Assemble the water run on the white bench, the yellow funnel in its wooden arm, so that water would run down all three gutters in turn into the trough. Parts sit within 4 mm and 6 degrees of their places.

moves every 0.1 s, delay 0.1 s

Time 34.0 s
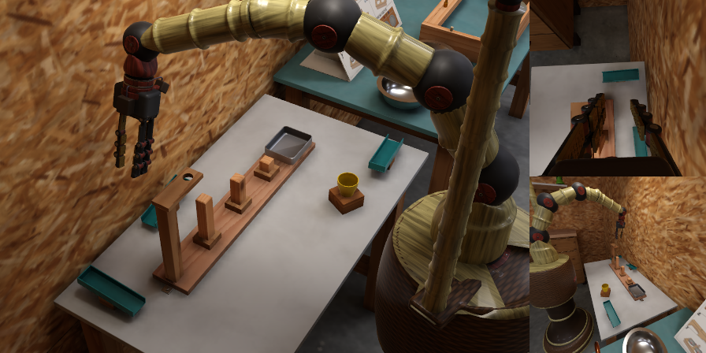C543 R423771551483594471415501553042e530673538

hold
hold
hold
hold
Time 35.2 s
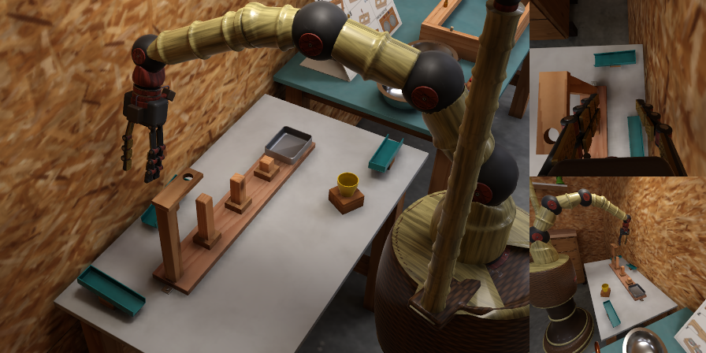C543 R426791570484595471414501551064e526684548

R512539536502500499500
R511538536502499500500
R511538536502499500500
R513538536
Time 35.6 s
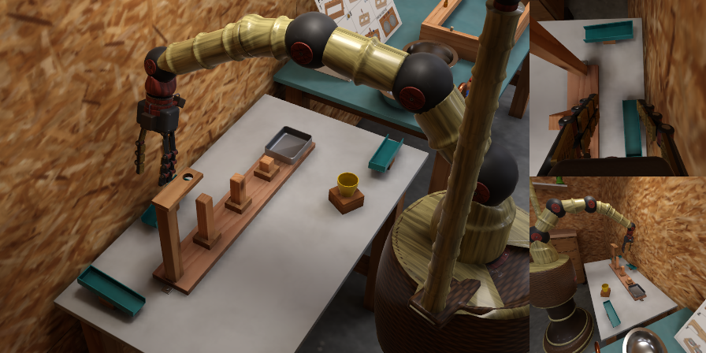C543 R431810588486595473413501550064e524696558

R514538536502500500500
R513538535502499500500
R513537533502499500500
R511530526
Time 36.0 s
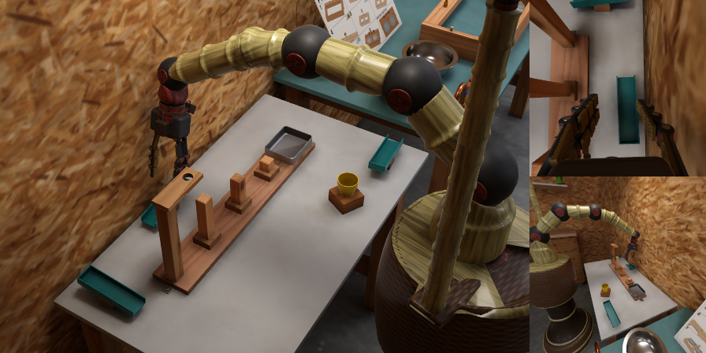C543 R436826601487596474413501549064e523709567

R508519518
R505507509
hold
R501498499501500500500
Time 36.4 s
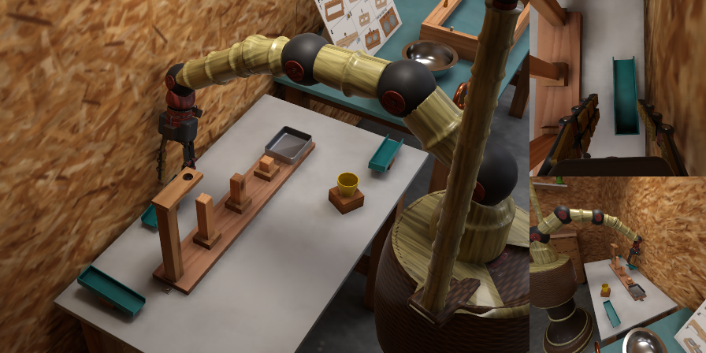C543 R438831606487596475413501549064e523714570

R501498499
R501499500
R497504500
R493511500501500500500
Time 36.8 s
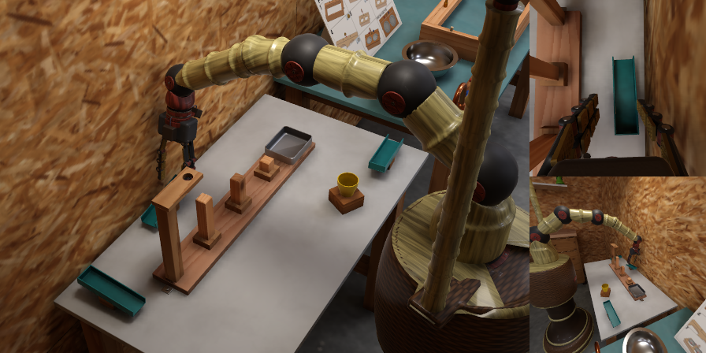C543 R437832606487596476413501549064e522715570

R491519498
R491522497
R494522496
R497520495
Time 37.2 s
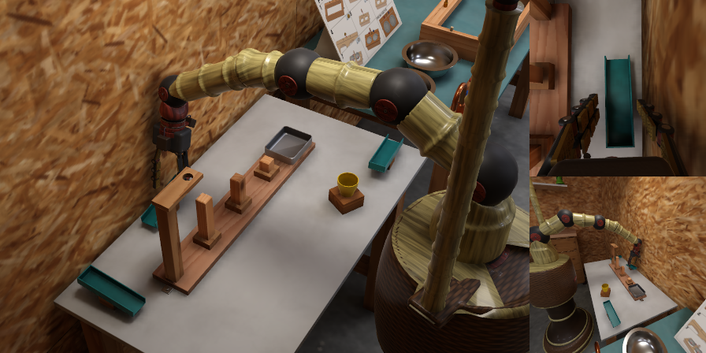C543 R432844605488596476413501549064e519725570

R498516495
R500513495
R500506497
hold
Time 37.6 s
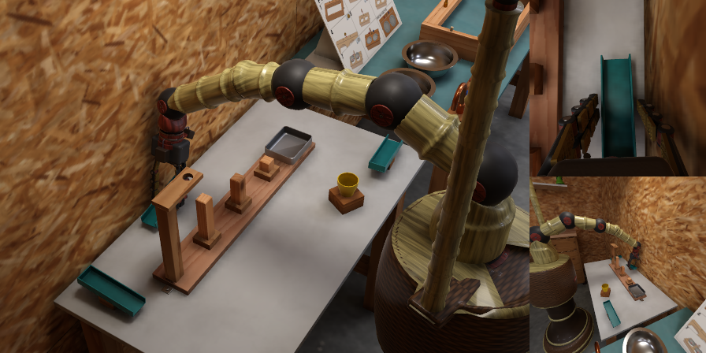C543 R432849604487596476413501549064e518730569

hold
R502497500501500500460
R502498500500500500460
R502499499500500500460
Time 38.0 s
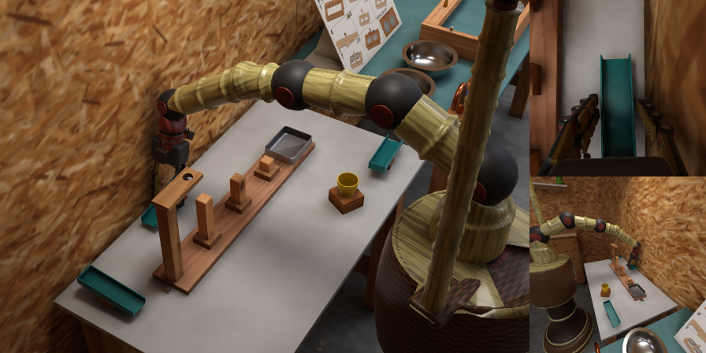C543 R431848604487596477413500549064e518729569

hold
hold
R501497500500500500460
R502498500500500500460
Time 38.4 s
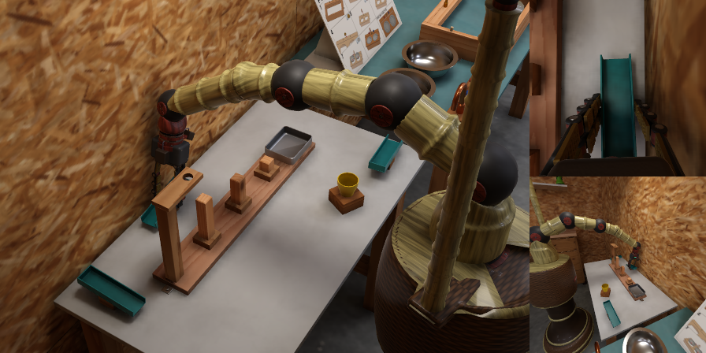C543 R431849604488596477413501549049e517730569

R502498500500500500490
R502498500500500500490
R501498499500500500490
hold
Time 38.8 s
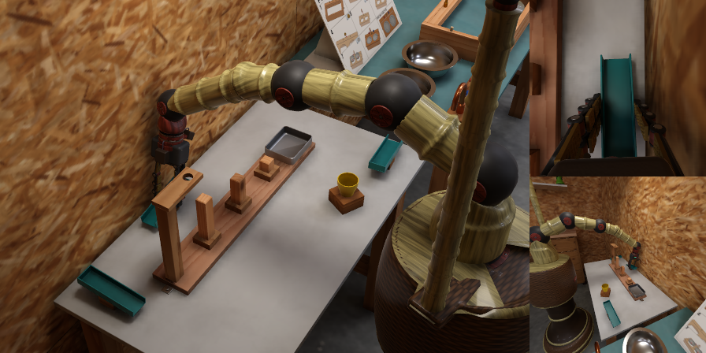C543 R431849604488596477413501549049e517730569

hold
R502498500
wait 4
R502490499500502500500
R503483500500505500500
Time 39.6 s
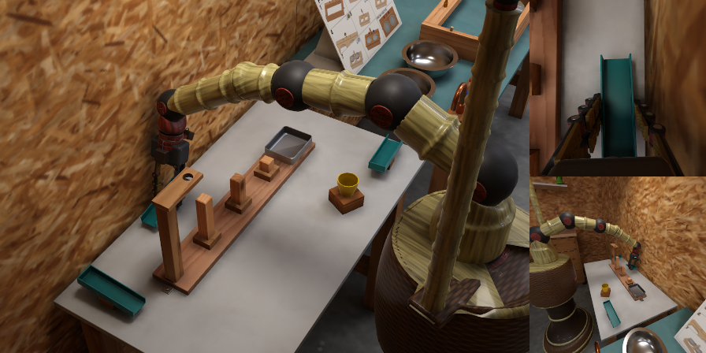C543 R432848604488596477413501550049e518729569

R506479501500510501500
R511482501500516500500
R513482502500519500500
R513483502500519500500
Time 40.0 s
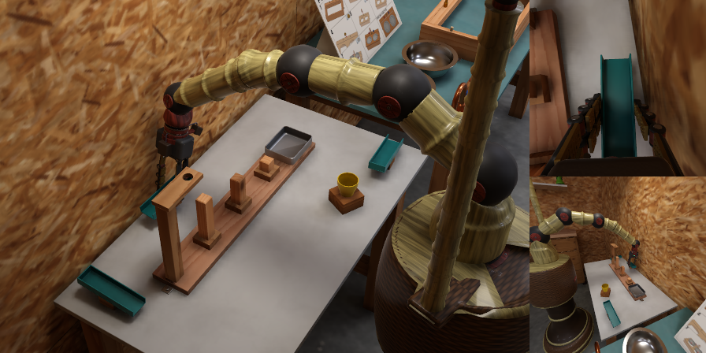C543 R435841604482596481426500567049e522716568

R513484502499518500500
R513484502499518499500
R512483503500519499500
R513483503500519499500
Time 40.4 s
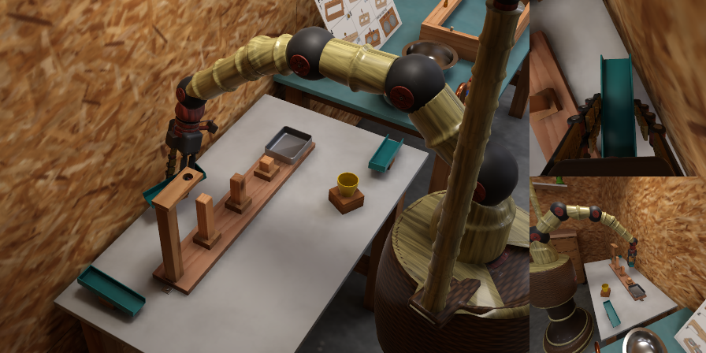C543 R440835605477596486448500585049e526706566

R513483503500519500500
R514484503500519500500
R514485503500519499500
R514486504500518499500
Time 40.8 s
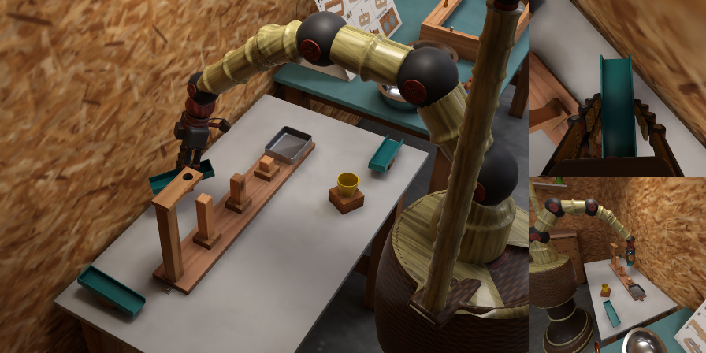C543 R445828607474596493475500597049e531696564

R514487505500518500500
R514487505500519500500
R515487505500519500500
R515488505500519499500
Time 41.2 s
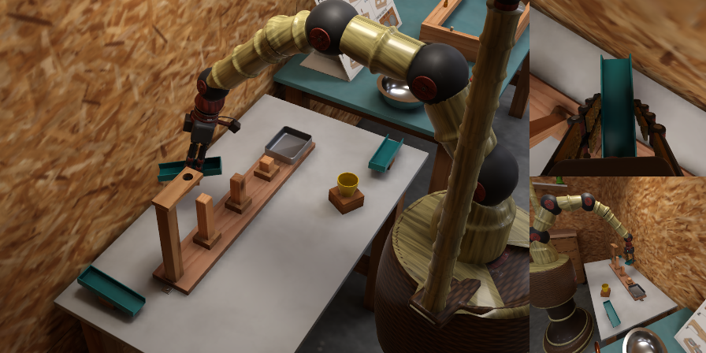C543 R451824609473596501503500600049e535688562

R516489506500519499500
R515490507500519500500
R516491507500519500500
R516490507500519500500
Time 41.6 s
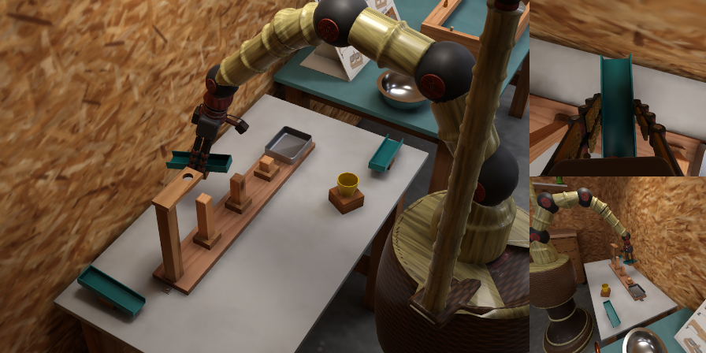C543 R457820612475596508531500595049e539683560

R516490507500519500500
R516491507500519499500
R516491508500519499500
R516491508500519500500
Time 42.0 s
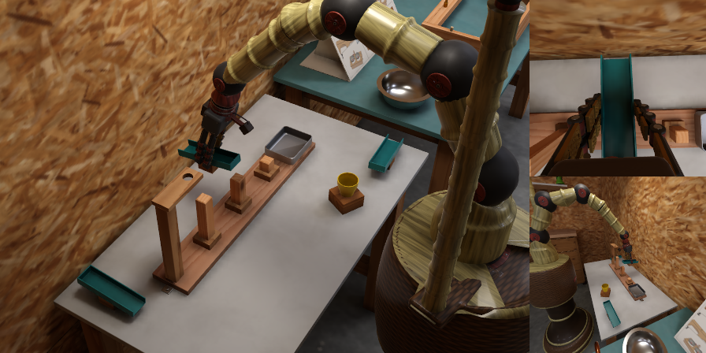C543 R463817615478596515557500582049e541679559

R517492508500519500500
R518493508500519500500
R517493509500519500500
R517493509500519499500
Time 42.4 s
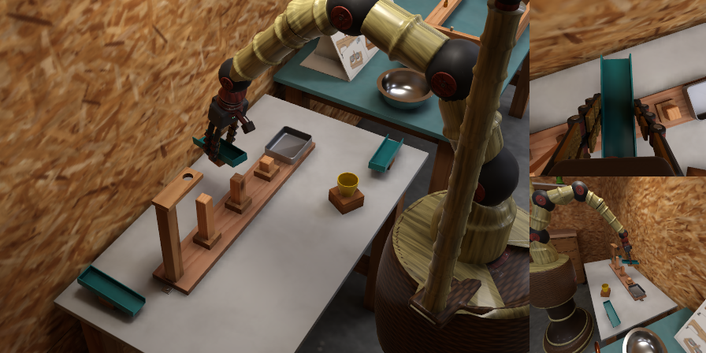C543 R470815619483596520578501562049e544676558

R517493509500519499500
R517493509501519500500
R517494509501519500500
R518494508500519500500
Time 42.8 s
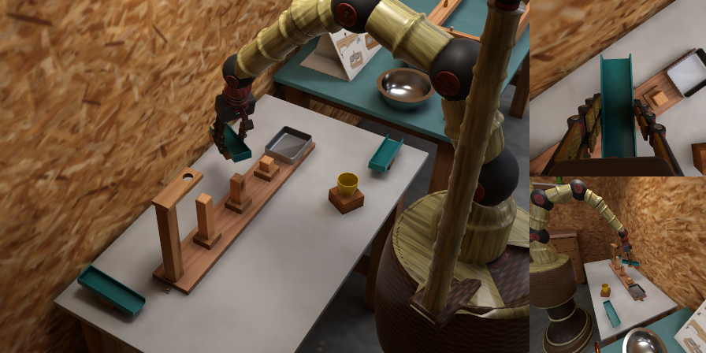C543 R478812623491596525594500534049e546675558

R517493509500519500500
R517493509500519500500
R518494509500519499500
R518494509500519499500
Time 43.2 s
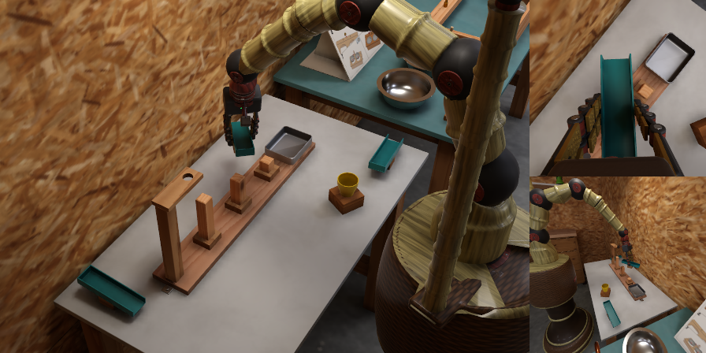C543 R484811627498596526600500510049e548674559

R517495509500519500500
R517496509500519500500
R518498508500519500500
R517500508500519500500
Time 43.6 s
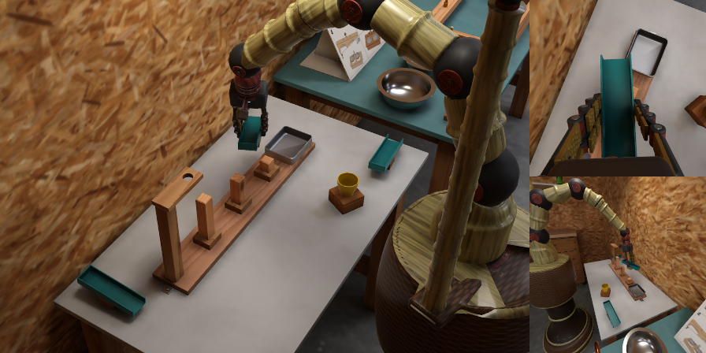C543 R492810631506596526597500477049e549674560

R517504509500518500500
R517508509500518500500
R515514507501515500500
R511518505501512500500
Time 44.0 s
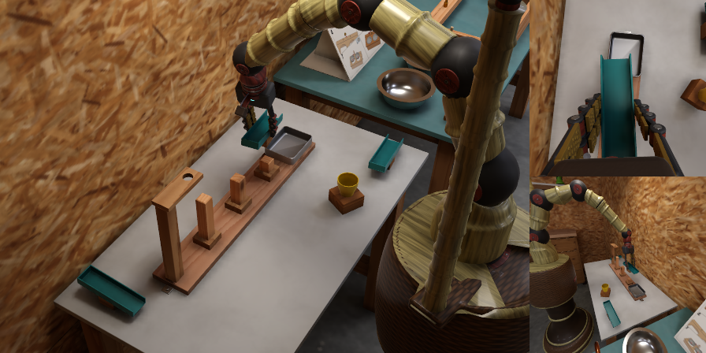C543 R498814635512596524590500456049e549678564

R508521503500508500500
R505521502500504500500
R503521500
R501517500
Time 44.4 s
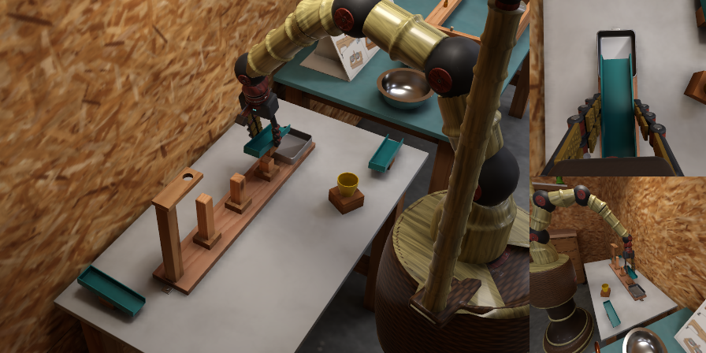C543 R500824636514596523586499449049e546684567

R501510499
hold
hold
hold
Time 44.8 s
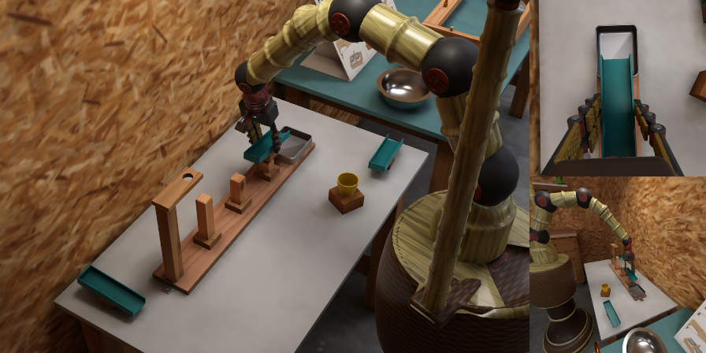C543 R500827636514596523586500449049e546686568

R501502499500501500500
R500506497
R501507497500501500500
R501505499
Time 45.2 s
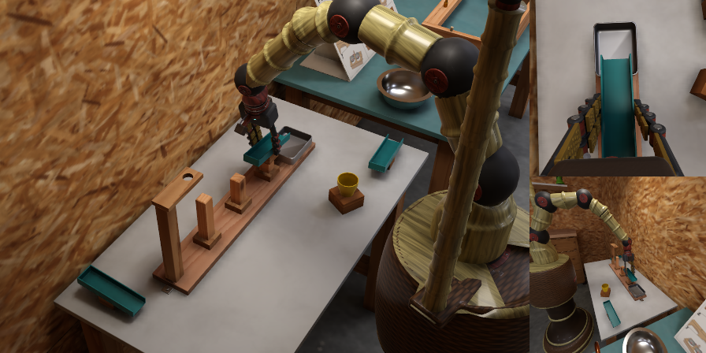C543 R500830635514596523585499448049e545688568

R501504500
R501505500
R501507500
R501508500
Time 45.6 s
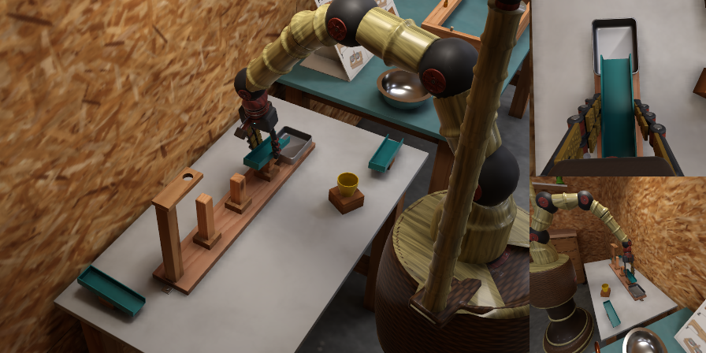C543 R499833635514596523585500448049e544690569

R501505499
R501500499501500501500
R502499499
hold
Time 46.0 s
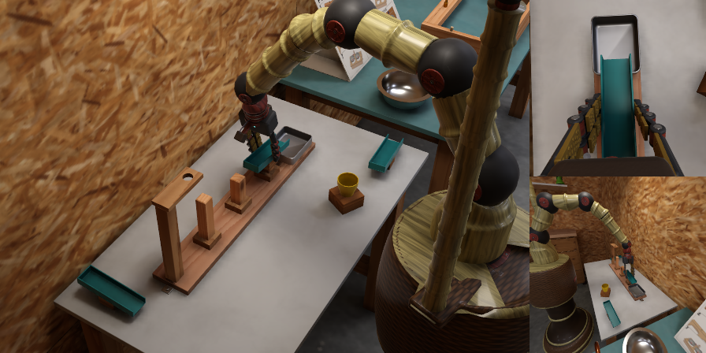C543 R499834635514596524585501448049e543691569

hold
hold
R502499500500500500513
hold
hold
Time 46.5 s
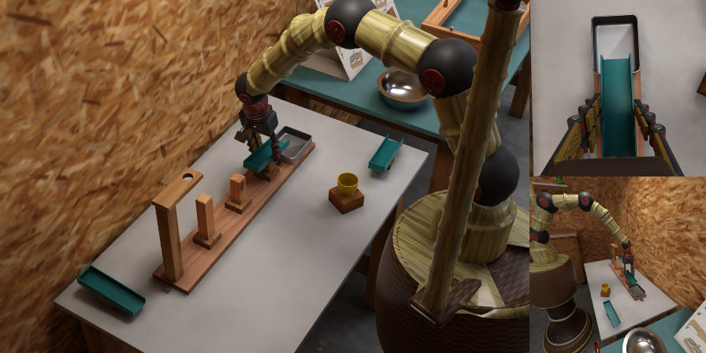C543 R500834635514596523585501448052e544691569

hold
hold
hold
hold
hold
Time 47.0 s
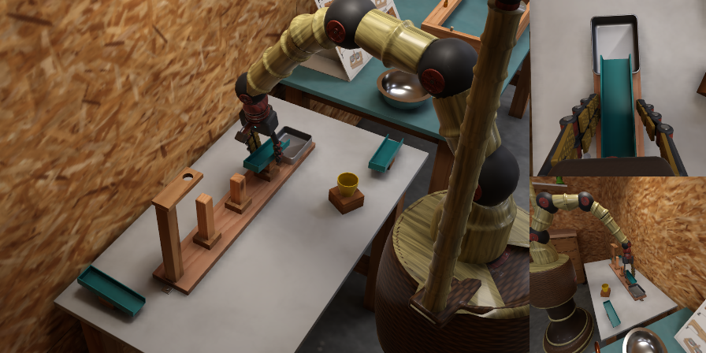C543 R499834635514596523585501448062e544691569

hold
hold
R500499500
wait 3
R500488497500500500516
